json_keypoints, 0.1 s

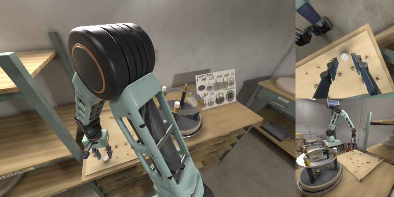R 356 234 71, 0 0 -100, 22 97 0, 46. Base. Camera 2 108 681, 75 -25 -61, -31 -95 0
{"arm": {"points": [356.1, 233.6, 190.8, 349.1, 202.0, 70.7, 363.8, 266.3, 71.0]}, "base": [0.0, 0.0, 0.000]}

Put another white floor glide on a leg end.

{"arm": {"points": [356.9, 233.4, 177.3, 350.1, 202.6, 57.0, 364.8, 266.9, 57.7]}, "base": [0.0, 0.1, 0.000]}
